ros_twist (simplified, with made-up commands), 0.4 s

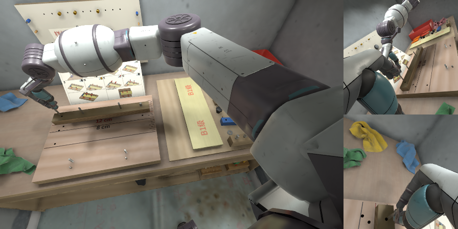R 760 242 152, 0 0 -100, 67 74 0, 0, tips 21 43 153, 24 70 155, 9 55 79. L 636 512 242, 9 -33 -94, -22 91 -35, 119, tips 21 14 152, 30 -130 154, 6 -130 154. Base. Head -27 54. Camera 142 -34 657, 53 -27 -81, -46 -89 0

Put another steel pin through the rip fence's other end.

right_twist: {linear: {x: 0.001, y: 0.001, z: -0.002}, angular: {x: 0.00, y: 0.00, z: 0.00}}
right_gripper: {position: 0.000}
right_thumb: {thumb_x: 0.000, thumb_y: 0.000, thumb_z: 0.000}
right_index: {index_x: 0.000, index_y: 0.000, index_z: 0.000}
right_middle: {middle_x: 0.000, middle_y: 0.000, middle_z: 0.000}
left_twist: {linear: {x: 0.000, y: 0.000, z: 0.000}, angular: {x: 0.00, y: 0.00, z: 0.00}}
left_gripper: {position: 0.119}
left_thumb: {thumb_x: 0.000, thumb_y: 0.000, thumb_z: 0.000}
left_index: {index_x: 0.000, index_y: 0.000, index_z: 0.000}
left_middle: {middle_x: 0.000, middle_y: 0.000, middle_z: 0.000}
cmd_vel: {linear: {x: 0.000, y: 0.000}, angular: {z: 0.000}}
head: {pan: 0.00, tilt: 0.00}
